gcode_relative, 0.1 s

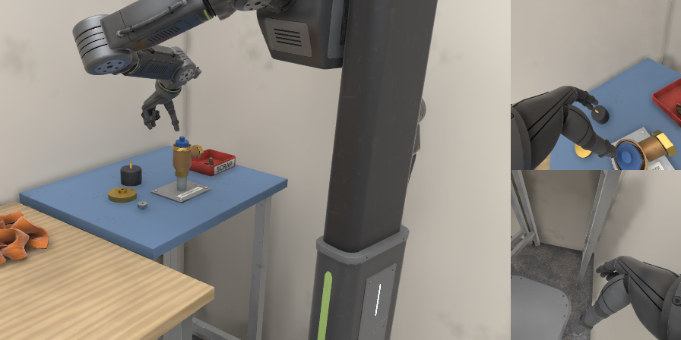R 106 -242 635, -7 36 -93, 98 -15 -13, 81, tips 13 -10 103, 18 89 104, 3 90 105, -11 90 102, -24 88 86. L 481 106 1001, -2 -23 -97, -96 -28 8, 72, tips 12 3 105, 20 -81 106, 5 -81 106, -8 -34 52, -18 -33 47. Base. Camera -701 929 1402, 67 -66 -34, -69 -72 6

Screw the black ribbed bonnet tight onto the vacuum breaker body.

T2 G91 G1 X15.9 Y8.7 Z-15.6 A1.3 B2.6 C1.9 S72.2
T2 M100 (ring) 0.1 -0.4 1.8
